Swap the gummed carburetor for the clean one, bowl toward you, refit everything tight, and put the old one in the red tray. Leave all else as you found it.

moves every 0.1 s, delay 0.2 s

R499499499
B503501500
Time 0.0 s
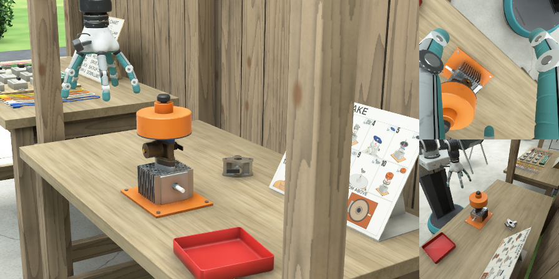C516 R431584643500600500467500595158t500410647i585472647m553573647r447573647l415472647e351461622

B510502500
B519505500
B527507500
B535509500
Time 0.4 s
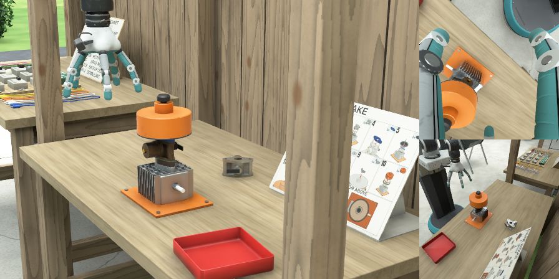C516 R434584645500600500468500595158t500410647i585472647m553573647r447573647l415472647e355461625

B541511500
B545512501
B548512501
B548512500
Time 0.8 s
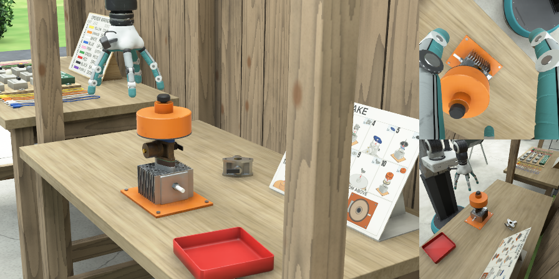C516 R449584656500600500467500595158t500410647i585472647m553573647r447573647l415472647e370461635

B546512500
B542511500
B536510500
B529508500
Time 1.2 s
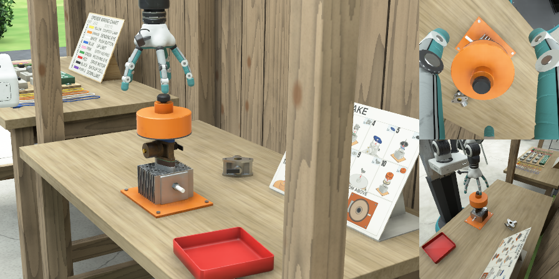C516 R467585668500600500467500595158t500410647i585472647m553573647r447573647l415472647e388461647

B522505500
B513503500
hold
hold
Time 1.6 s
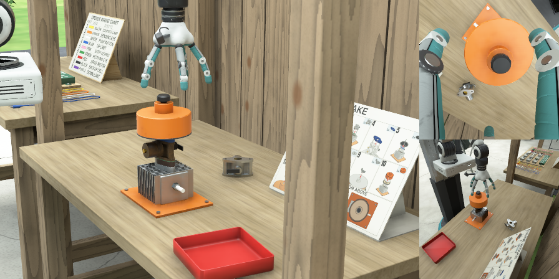C516 R476584674500600500467500595158t500410647i585472647m553573647r447573647l415472647e396461652

hold
hold
hold
hold
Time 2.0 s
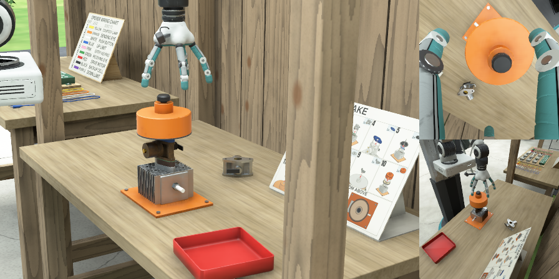C516 R475584673500600500467500595158t500410647i585472647m553573647r447573647l415472647e396461652

hold
hold
Ri501500500l499500500
Ri507498497l493498497
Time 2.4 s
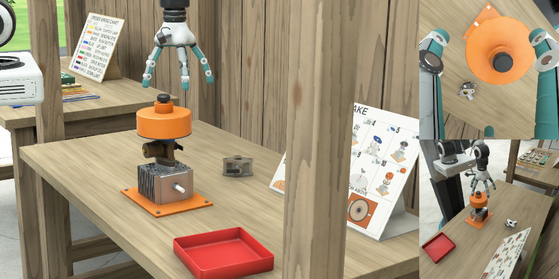C516 R475584673500600500467500595158t500410647i585472647m553573647r447573647l415472647e396461652

Ri514496493l486496493
Ri523493485l477493485
Ri519494487l481494487
hold
Ri507497494l493497494
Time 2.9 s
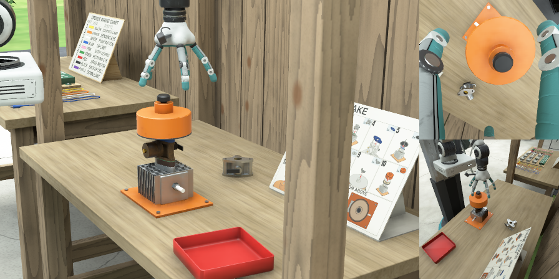C516 R475584673500600500467500595158t500410647i598468640m553573647r447573647l402468640e396461652

hold
hold
R499495498500510500500t500503500m498498500r502498500
R499492498500520500500t500506500m496495500r504495500
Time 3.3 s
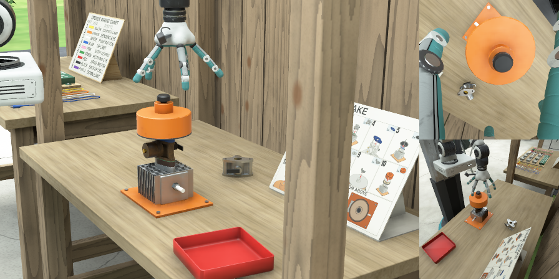C516 R475584673500600500467500595158t500410647i612463630m553573647r447573647l388463630e396461652

R498490497500523500500t500509500m495493500r505493500
R498491497500523500500t500510500m494492500r506492500
R497491497500523500500t500509500m494491500r506491500
R497492497500523500500t500507500m494491500r506491500
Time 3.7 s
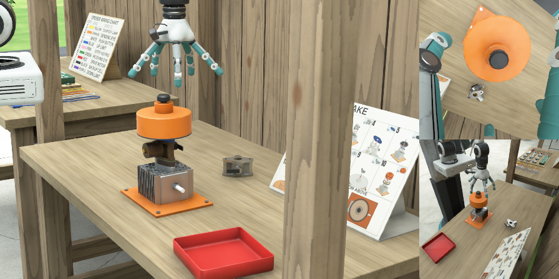C516 R475581673500600500496500600148t500418647i612463629m548567647r452567647l388463629e394460652

R496492497500523500500t500506500m494491500r506491500
R496492497500523500500t500505500m494491500r506491500
R497493496500523500500t500506500m494491500r506491500
R496494496500523500500t500507500m493491500r507491500
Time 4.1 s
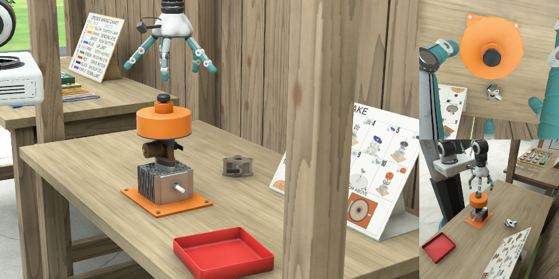C516 R474578672500600500527500596127t500427647i612463629m542557647r458557647l388463629e392460651

R496494497501523500500t500508500m493491500r507491500
R496494497501523500500t500508500m493491500r507491500
R495495496500523500500t500508500m493491500r507491500
R495496496500523500500t500508500m493491500r507491500
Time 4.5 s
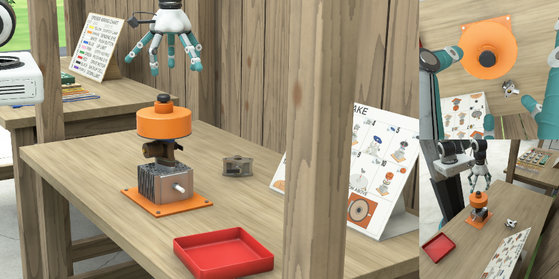C516 R473576671500600500559500581104t500435647i612463629m534547647r466547647l388463629e389459650

R495496497500523500500t500508500m493490500r507490500
R495496497500523500500t500509500m493490500r507490500
R495496497500523500500t500510500m493491500r507491500
R495497496500523500500t500511500m497495500r503495500
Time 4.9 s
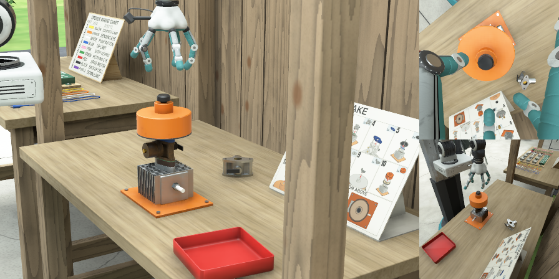C516 R471574670500600500586500550077t500446647i612463629m525535647r475535647l388463629e386458649

R494498496500523500500t500511499m497496499r503496499
R494498497500523500500t500511500
R494498497500523500500t500504499m497496499r503496499
R495498497500521500500t500514495i497501503m492488495r508488495l503501503
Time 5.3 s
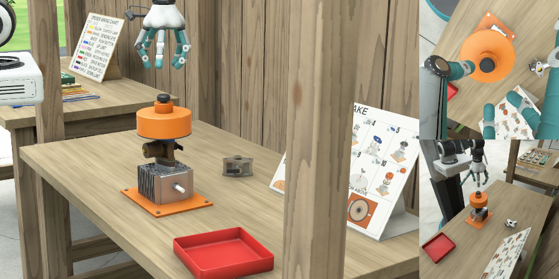C516 R468573669500600500599500516057t500459647i612463629m520528647r480528647l388463629e384457648

R497499497500513500500t500502500i501500500m500500501r500500501l499500500
Rt500501500m500501500r500501500
Rt500498502m504506502r496506502
R499499499t500500501
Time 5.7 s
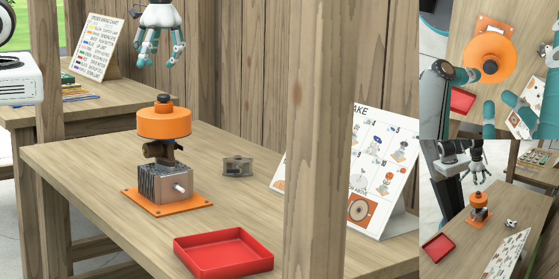C516 R467573668500600500600500491041t500468645i612463630m516522645r484522645l388463630e382457648

hold
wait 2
R499499498
hold
hold
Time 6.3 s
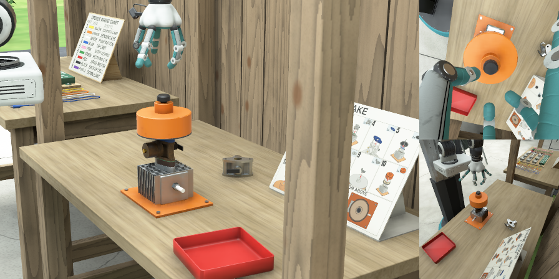C516 R467573668500600500600500492049t500467646i612464630m519526646r481526646l388464630e382457648

R499499499
hold
R500500499500509500500
R500502499500524500500
R501504499500534500500
R501506499501537500500
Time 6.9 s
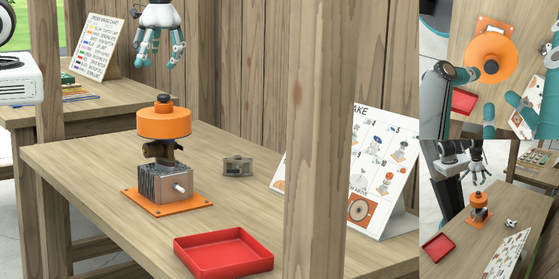C516 R467572668500600500599500486049t500467646i612464630m519526646r481526646l388464630e382457648

R501508499501538500500
R500509498500538500500
R500509498500538500500
R500510499500538499500
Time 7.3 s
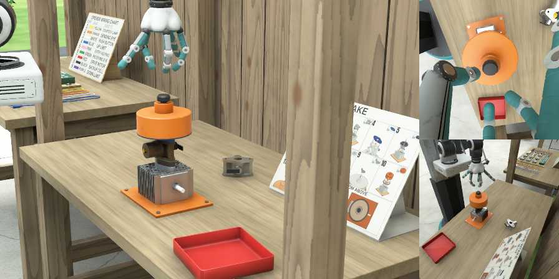C516 R467576668500600500572501430049t500467646i612464630m519526646r481526646l388464630e385458649

R500512499500537499500
R500512499500537500500
R500513499500538500500
R500514499500538500500
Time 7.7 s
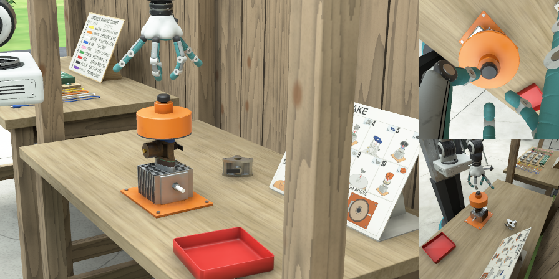C516 R468581668500600500522500402049t500467646i612464630m519526646r481526646l388464630e388458649

R499514499500537500500
R499515499500537500500
R499515499500536499500
R499513499500533499500
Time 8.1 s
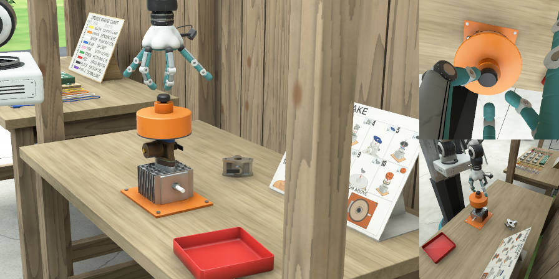C516 R468587668500600500471500404049t500467646i612464630m519526646r481526646l388464630e391459650

R499509499500523500500
R500504499500510500500
hold
hold
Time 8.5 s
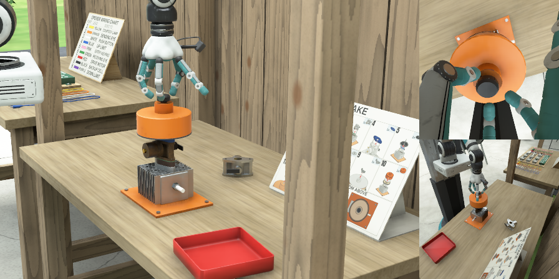C516 R468593668500600500429499429049t500467646i612464630m519526646r481526646l388464630e396461651

R498501500t500501500m500499500r500499500
R497503500t500505500m498497500r502497500
hold
R499500499500499500500t500505500m497497500r503497500
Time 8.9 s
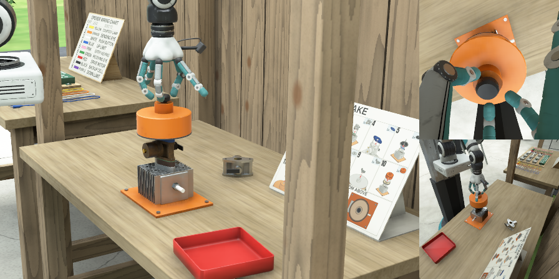C516 R468594668500600499429500429048t500468646i612464630m519526646r481526646l388464630e396461651

Rt500505500m497497500r503497500
R499500499501499500500t500505500m498497500r502497500
Rt500505500m498496500r502496500
R499499499500499500500t500499500m498496500r502496500
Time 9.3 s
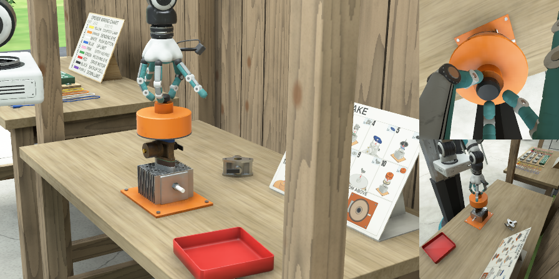C516 R468594668500600500430500429038t500474647i612464630m516522646r484522646l388464630e396461651

Rt500499500m498496500r503496500
R499499499500495500500m497496500r503497500
R499499499500477500500r503496500
R499499499500458500500m499500500r502498500
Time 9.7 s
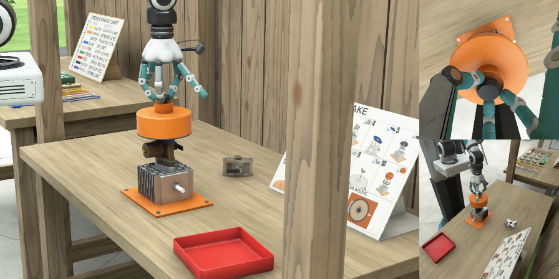C516 R468594668500600500432500427031t500474647i612464630m514518646r486518646l388464630e396461651

R499499499500450500500t500506498m499496498r502497498
R500499499500449500500t500511495i497501502m497492496r505495496l503501502
R500500499501449500500t500514493i494502505m495488493r507492494l506502505
R500499499501448500500i492503506l508503506
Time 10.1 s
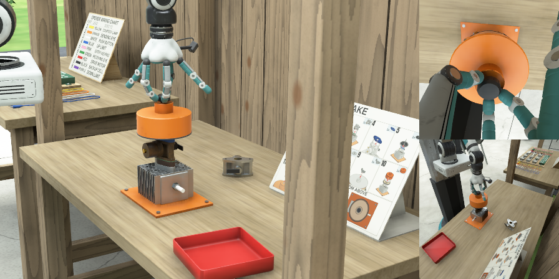C516 R467594668500600499478499403030t500475647i612464630m512519647r487516647l388464630e396461651

R500499499500448500500i494502504m495487493l506502504
R499499500500448500500i497501502m495487494l503501502
R499498500500448500500
R499498500500449500500i502499499m495486494l498499499
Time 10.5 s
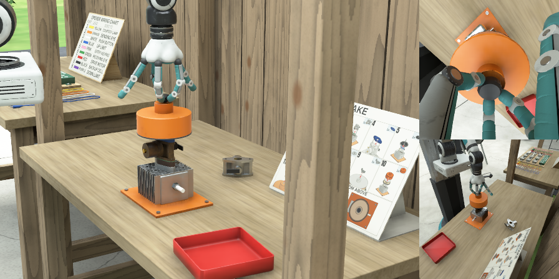C516 R468594668500600500554500416027t500477646i600468640m512519646r488516646l400468640e396461651

R498499500500449500500
R498499500501448500500
R497499500500448501500
R497499500500449501500
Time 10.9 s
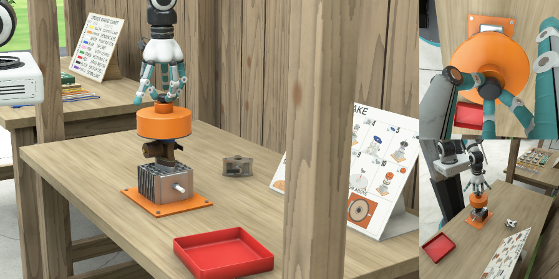C516 R468594668501600500599499490027t500477646i599468641m512519647r488516646l401468641e396461651

R497499500500449501500t500511495m496485493r507493495
R497499499500448500500
R496499499500448500500
R496499499499448500500
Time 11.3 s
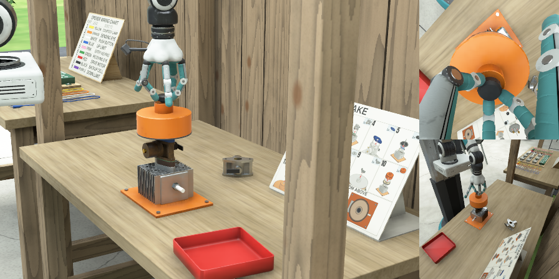C516 R468594668500600500583500556028t500477646i600467640m512519647r488516646l400467640e396461651

R496499498499448501500
R496499498500449501500
R497499498500449500500
R497499497499448500500i499500500m496484493r509493495l501500500
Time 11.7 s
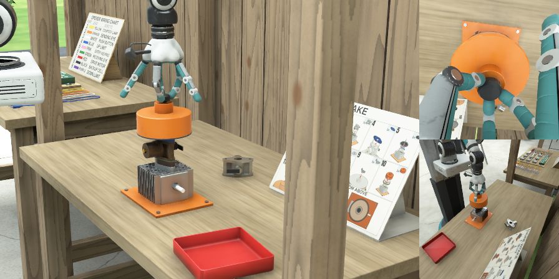C516 R468594669500600500508500600028t500477646i600467640m512519647r487517646l400467640e396461651

R497499497499448500500
R497499497500448501500i498501501l502501501
R497499496500448501500i496502503l504502503
R498499496500449500500i495502503l505502503
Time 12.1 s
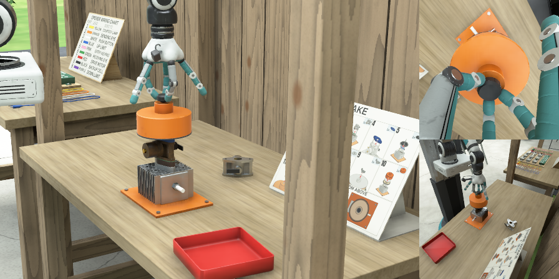C516 R468594669500600500442500582028t500477646i599468640m512519647r488517646l401468640e396461651

R498499496500449500500
R499499496500464500500i499500500m497485492l501500500
R499499497500486500500i498500501r509494495l502500501
hold
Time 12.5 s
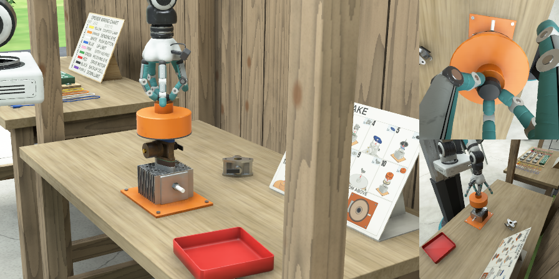C516 R468594669500600500401500516027t500477646i594470643m512518647r488516646l406470643e396461651

R499499496499500500500
hold
hold
R499499498500500500500
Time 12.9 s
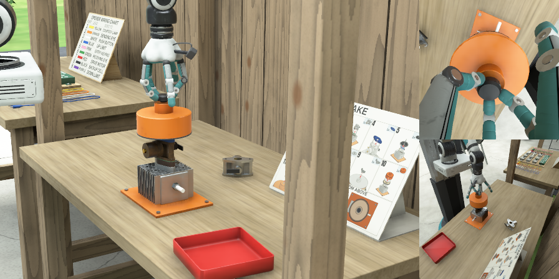C516 R467594669500600500400500503027t500477646i592470644m512518646r488516646l408470644e396461651

hold
hold
hold
hold
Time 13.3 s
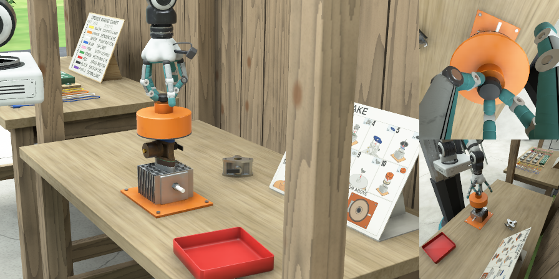C516 R467594669500600500400500502027t500477646i592470644m513518646r489516646l408470644e396461652

R499499499500500500500
hold
Ri500501500m495485493r506494497l500501500
hold
R499499499500500500500
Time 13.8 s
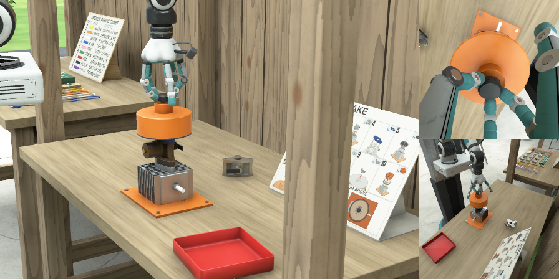C516 R467594669500600500400500502027t500477646i592470644m514517646r490517645l408470644e396461652

hold
Rt500512494i499500500m493485492r504494496l501500500
hold
R500499498t500509496m495490495r502496498
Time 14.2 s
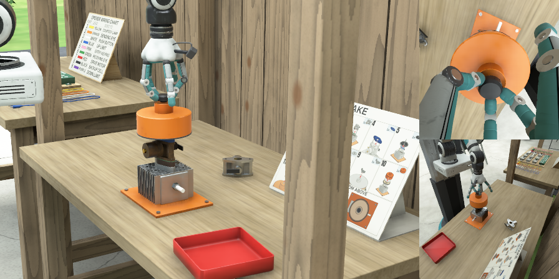C516 R467594669500600499400500502027t500476646i591471644m515517646r491516646l409471644e396461652

R500499496500501500500t500503499i501500500m499497499r501499500l499500500
R500499495500507500500t500499500m501500500r500501500
R500499495500526500500m501500500
R499499496500544500500t500499499m501500499r500500499
R499499498500550500500m501501500r500500499
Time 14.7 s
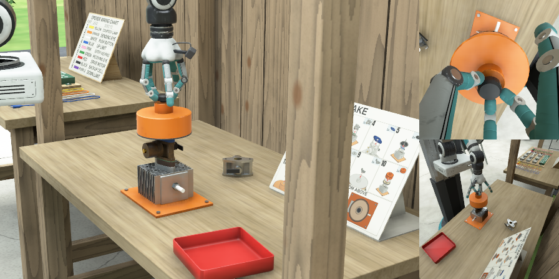C516 R468594669500600499401500512030t500475647i592470644m515518647r489518647l408470644e396461652

R500499499500550500500t500497500m502503500r498500499
R500499499500550500500t500493500i508497495m504506500r493505499l492497495
R500500499500551500500t500490500i514495491m505509500r489509499l486495491
R499500499500551500500t500489500i515495489m506510500r487512499l485495489
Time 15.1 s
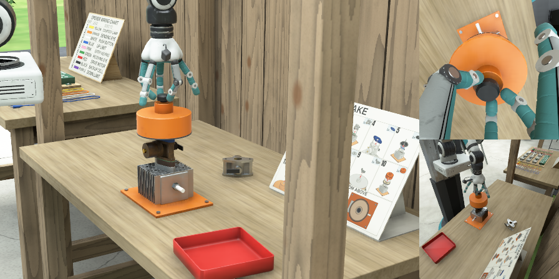C516 R468594668500600500436500577035t500473646i592471644m516519646r489521646l408471644e396461651

R499499499500550500500t500489500i512496490m506511500r490510500l488496490
R499499499500550499500t500489500i507497493m506511500r493509501l493497493
R499499499500550499500t500489500i508497493m506510500r495508501l492497493
R499499499500550500500t500494500
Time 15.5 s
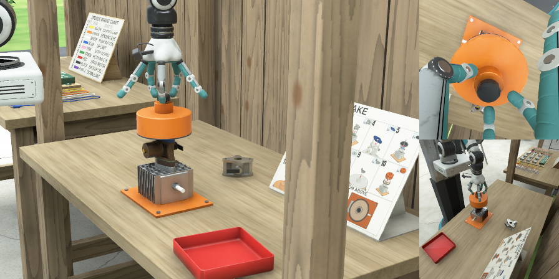C516 R468594668500600500518500598066t500458646i606466635m524532646r475533646l394466635e396461651

R499499499501550500500
R500500499501550500500i503499497r499501500l497499497
R501500499500550500500i501500499l499500499
R502499499500550500500
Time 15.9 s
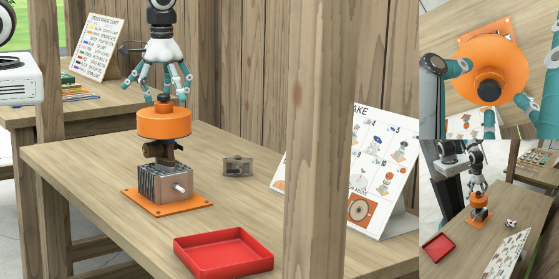C516 R468594668500600500582500557080t500452646i612463630m528539646r472539646l388463630e396461651

R502499498500551500500
R502499497500552500500i502499498l498499498
R502499496500552500500
R501499495501552500500
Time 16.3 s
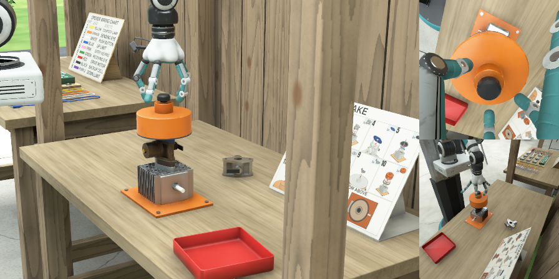C516 R469594668500600500600500492080t500452646i611464631m528539646r472539646l389464631e397461651

R499500494501552500500i501500499l499500499
R498500494500552500500
R497499494499552500500
R495499494500552500500
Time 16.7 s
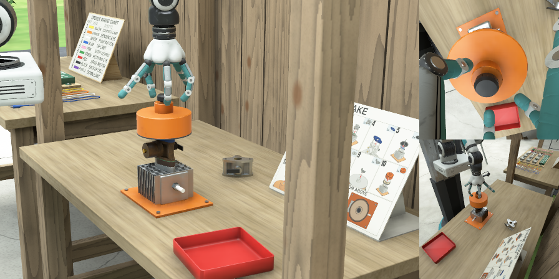C516 R469594666500600500555501417080t500452646i612464630m528539646r472539646l388464630e397461651

R493499495500552499500
R492499497500551499500i502499498
R493500498500544500500l498499498
R496500498500525500500
